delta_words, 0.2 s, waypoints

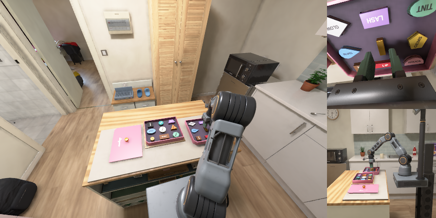R 314 600 508, 0 100 -1, 99 0 17, 32. Base. Camera 1581, 0 66 75, 100 0 0

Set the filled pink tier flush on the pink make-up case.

R down 29 B500500500
